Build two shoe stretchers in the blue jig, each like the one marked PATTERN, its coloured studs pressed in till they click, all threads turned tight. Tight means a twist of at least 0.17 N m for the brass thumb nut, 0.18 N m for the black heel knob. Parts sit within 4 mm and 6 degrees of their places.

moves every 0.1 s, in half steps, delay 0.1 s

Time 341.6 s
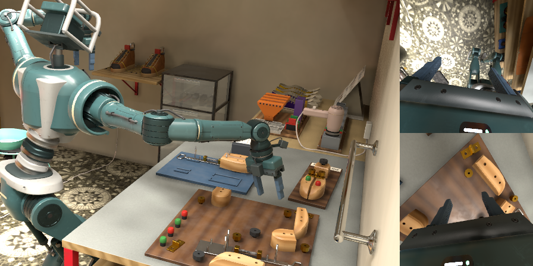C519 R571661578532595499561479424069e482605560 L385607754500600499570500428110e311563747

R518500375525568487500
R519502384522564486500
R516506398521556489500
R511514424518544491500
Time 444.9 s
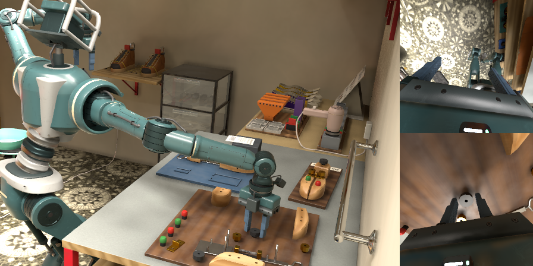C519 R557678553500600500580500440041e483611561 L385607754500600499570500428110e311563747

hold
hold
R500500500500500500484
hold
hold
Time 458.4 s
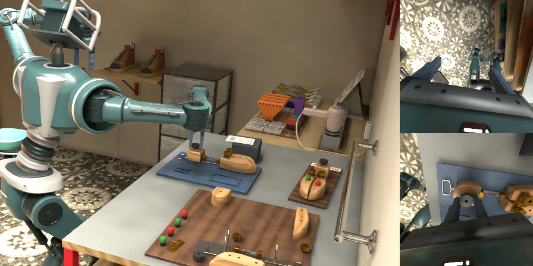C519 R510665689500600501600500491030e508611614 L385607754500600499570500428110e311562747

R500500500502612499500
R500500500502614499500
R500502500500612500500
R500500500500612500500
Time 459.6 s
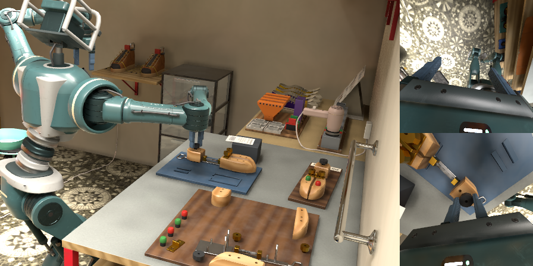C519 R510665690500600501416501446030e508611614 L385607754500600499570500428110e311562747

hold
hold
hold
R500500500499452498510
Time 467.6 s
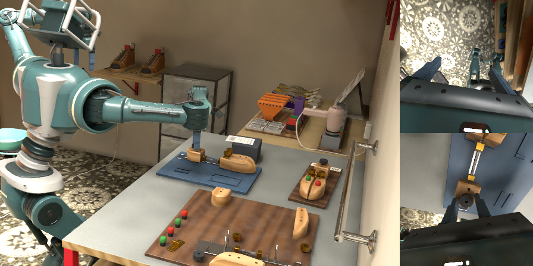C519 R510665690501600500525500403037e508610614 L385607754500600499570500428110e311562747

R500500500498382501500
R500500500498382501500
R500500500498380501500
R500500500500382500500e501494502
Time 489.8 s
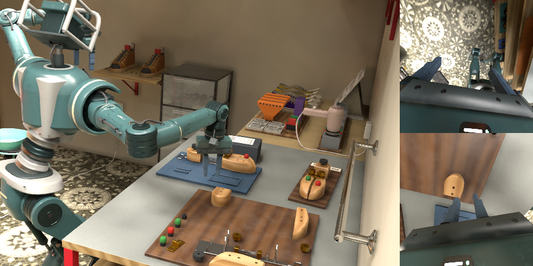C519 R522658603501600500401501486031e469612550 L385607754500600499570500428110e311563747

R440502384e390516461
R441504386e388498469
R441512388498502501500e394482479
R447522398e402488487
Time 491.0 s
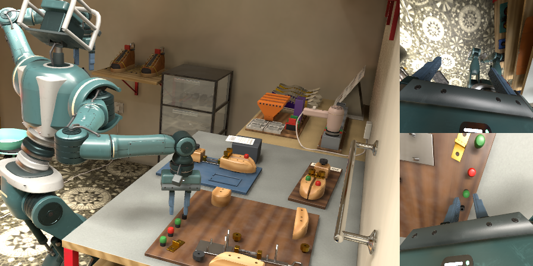C519 R500669560500600500401500487031e427614540 L385607754500600499570500428110e311562747

R500516500
R500532500500502500500
R502536499
R502530499
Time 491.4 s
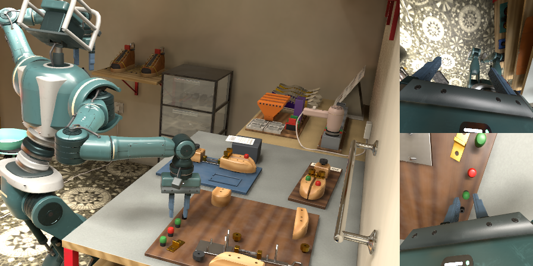C519 R500673560500600500401500488031e427615540 L385607754500600499570500428110e311562747

R500518500
hold
hold
hold
R500500500500500500478
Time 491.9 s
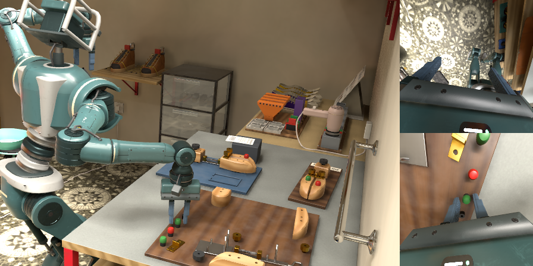C519 R500677560500600500401500488031e427615540 L385607754500600499570500428110e311562747

hold
hold
hold
hold
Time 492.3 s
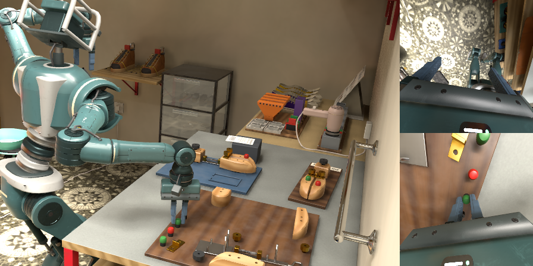C519 R500677560500600500401500488018e427615540 L385607754500600499570500428110e311562747

hold
R501488502
R501466502e500500500
R508446516500496500500
R521434544501494502500
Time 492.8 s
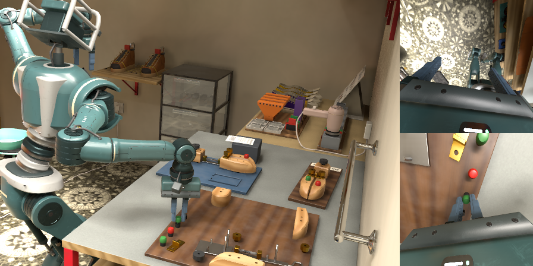C519 R500673560500600500401500488018e427615540 L385607754500600499570500428110e311562747

R533438571501492502500
R545458593500492500500e583494507
R549480604500492500500e593500512
R553492609502492499500e601496521
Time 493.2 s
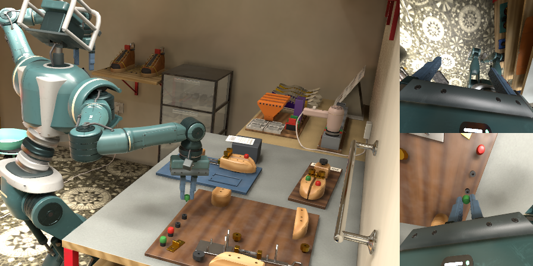C519 R507661573500600500401500483018e439612540 L385607754500600499570500428110e311562747

R552498612502492499500e605494531
R551500610502492499500e603494539
R551502610500492500500e604494548
R553502609500492500500e600494557
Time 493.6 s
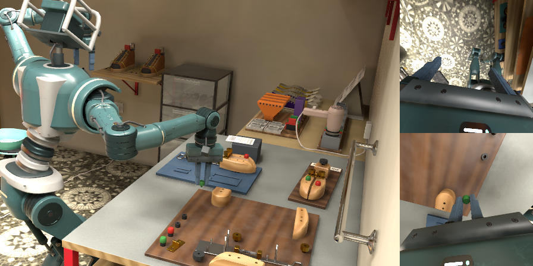C519 R517660597500600500403500477018e462611547 L385607754500600499570500428110e311562747

R551500610502492499500e596494565
R552498612502492499500e589494574
R551500610501492497500
R551502607501492497500
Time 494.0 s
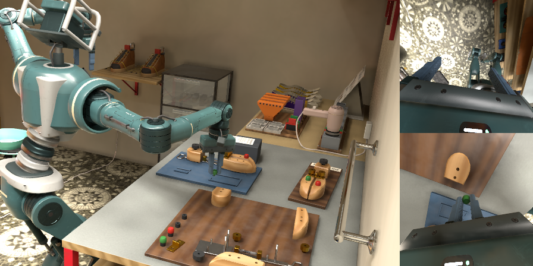C519 R528660621499600501404500471018e483610561 L385607754500600499570500428110e311562747

R551500610502492499500
R551500610502492499500
R550500608501490497500
R550500605501492497500
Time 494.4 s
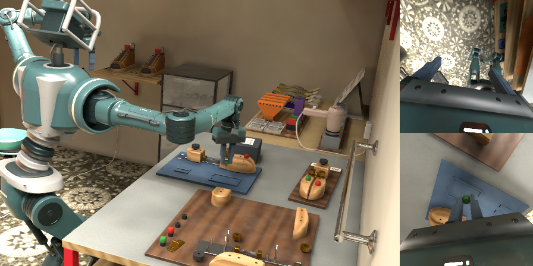C519 R539660644500600501406500466018e498609581 L385607754500600499570500428110e311562747

R546500599500492500500
R540500586500494500500e524492594 Le500500500
R529504560502496499500
R518512531
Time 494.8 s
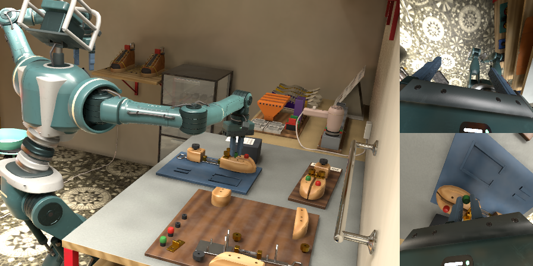C519 R549661665499600501408500460018e506609603 L385607754500600499570500428110e311562747

R506518510
hold
R500502500499498498500
hold
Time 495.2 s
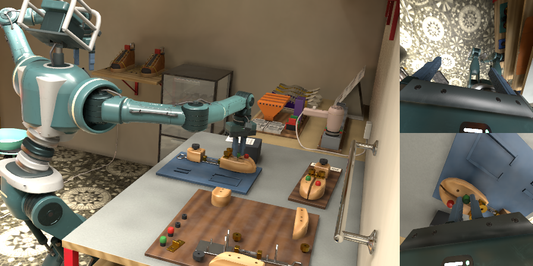C519 R551663670500600501409501460018e507609608 L385607754500600499570500428110e311562747

R502500499500500500500
hold
hold
R500504500
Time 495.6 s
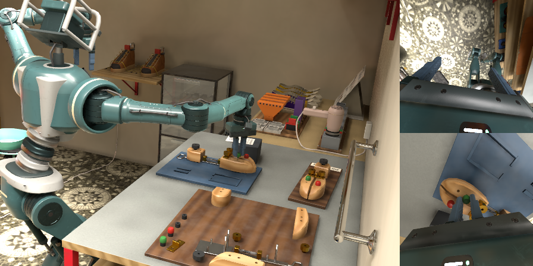C519 R551663670500600501409501459018e507609608 L385607754500600499570500428110e311562747

R500510500
R500516500
R500520500
R500526500
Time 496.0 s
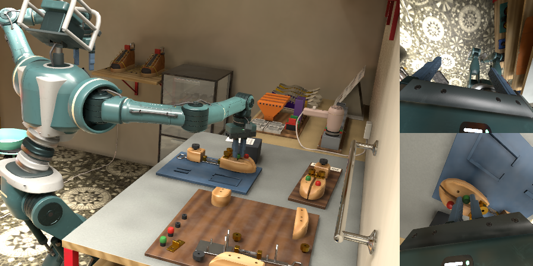C519 R551665670500600501409501459018e507610608 L385607754500600499570500428110e311562747

R500530500
R500532500
R500540500
hold
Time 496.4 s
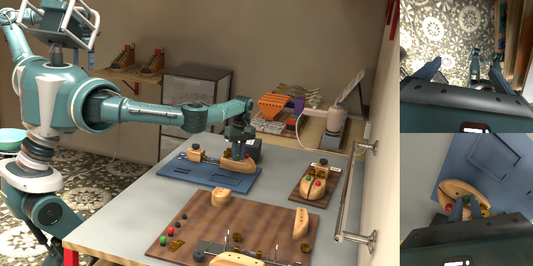C519 R551667670501600502409502459018e507611608 L384607754500600499570500428110e311562747

R502538499
hold
hold
R502524499
R502510499
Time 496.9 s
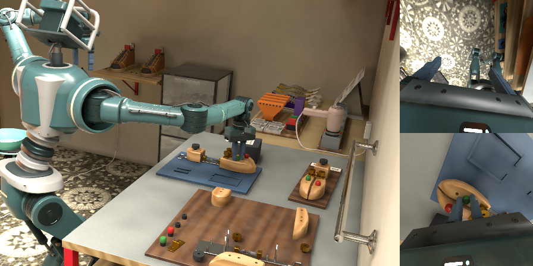C519 R551668670501600502409501459018e507611608 L384607754500600499570500428110e311562747

R500502500
R500498500
R500496500
hold
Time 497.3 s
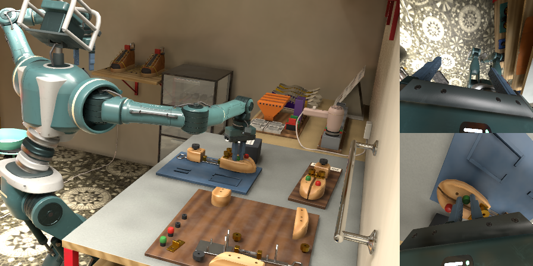C519 R551667670500600501409501459018e507611608 L385607754500600499570500428110e311562747

hold
R500496500500500500510
hold
hold
hold
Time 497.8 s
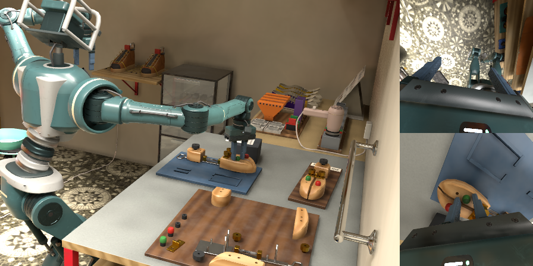C519 R551667670500600501409501459028e507611608 L385607754500600499570500428110e311562747

R501490497498498501500
R499468491498496501500
R497458466500492500500
R495462425499486498500
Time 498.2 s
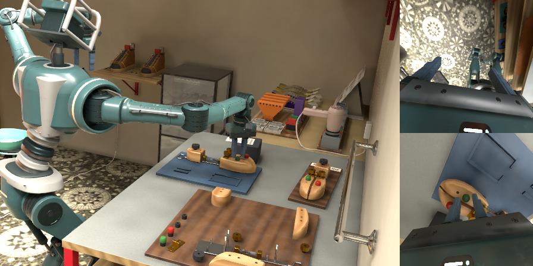C519 R551662668500600501410500457028e507610607 L385607754500600499570500428110e311562747

R492476391499482498500
R493488377499480498500
R492496375499478498500
R491498373499478498500
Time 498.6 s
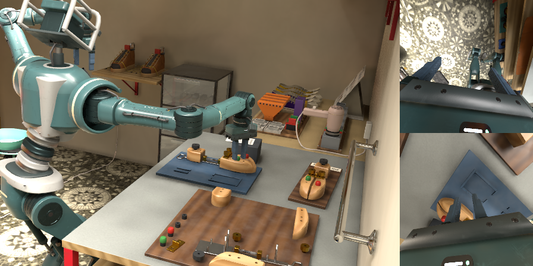C519 R550658645502600500416502446028e502609589 L385607754500600499570500428110e311562747

R491500373498478501500
R492502372498478501500
R492502375499478498500
R492500375499478498500
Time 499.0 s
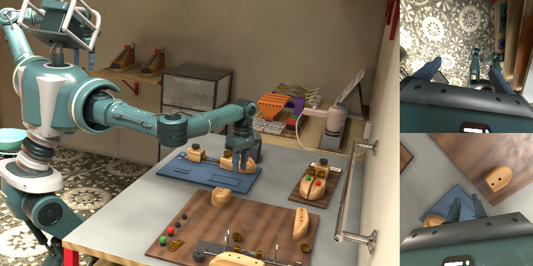C519 R548658618503600500426502432028e492609570 L385607754500600499570500428110e311562747

R491498373497478499500
R490500376497480499500e446506449
R491500373497480499500e445510454
R492500375497478499500e448510462 Le501502497
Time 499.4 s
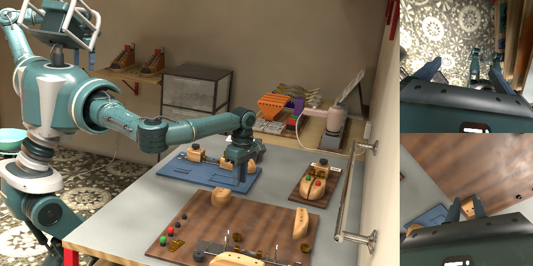C519 R546658591504600500438502422028e479610557 L385608754500600499570500428110e311562747

R492500375496478498500e451506472
R492500375496478498500
R491500373499478498500
R491502373497478499500
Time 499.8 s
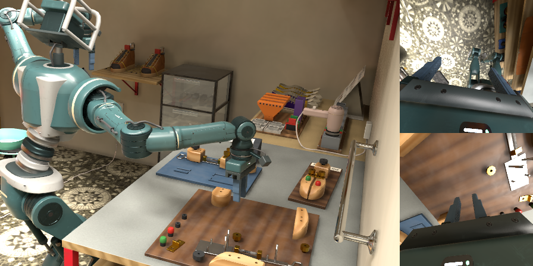C519 R544658564506600499451502413028e469611550 L385607754500600499570500428110e311562747

R490504376497478499500
R492510379497478499500e491504496
R493522388496480498500e499508498
R495536413496482498500
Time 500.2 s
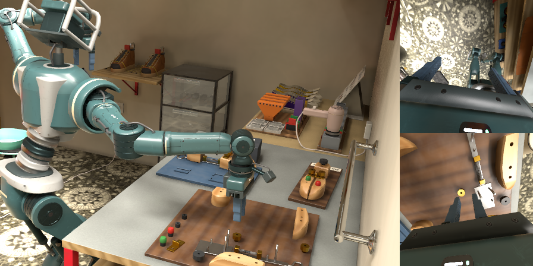C519 R543659538507600498465501406028e464611548 L385607754500600499570500428110e311562747

R495542444497486499500
R498542475
R501530494499496498500
hold
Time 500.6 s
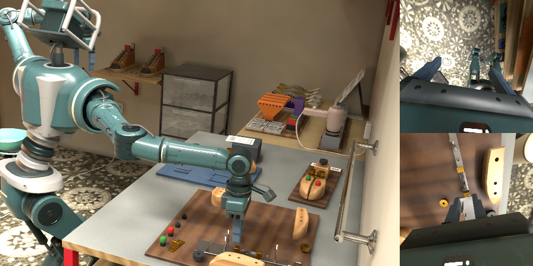C519 R542668527508600498473500404028e465613548 L385607754500600499570500428110e311562747

R500502500
R500500500
hold
R500510500
R500530500501502502500
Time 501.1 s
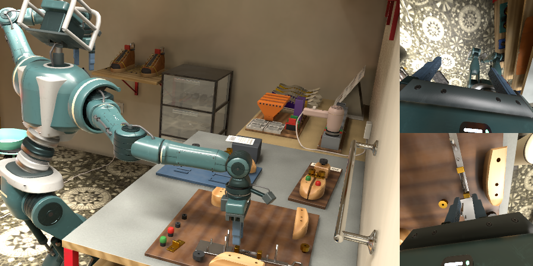C519 R542669527509600498474500403028e464613548 L385607754500600499570500428110e311562747

R503542501
R503540501
R500528500
hold
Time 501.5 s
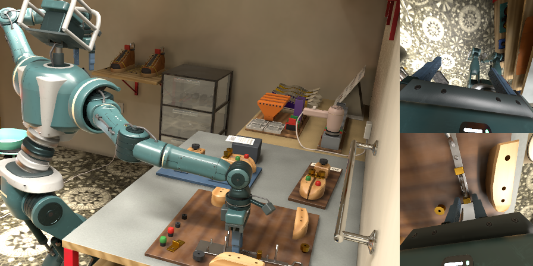C519 R542677527508600498473500404028e466614549 L385607754500600499570500428110e311562747

hold
R500500500
hold
R500500500500500500479
R500500500
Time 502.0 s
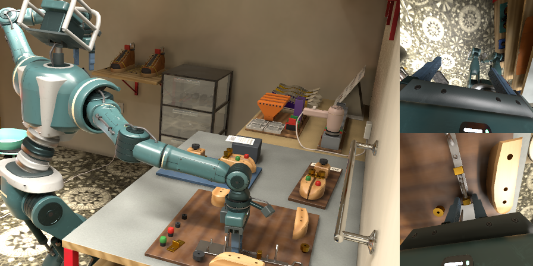C519 R542678527508600498473500404027e466614549 L385607754500600499570500428110e311562747

hold
hold
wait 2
R500488500
R500464500e496500498
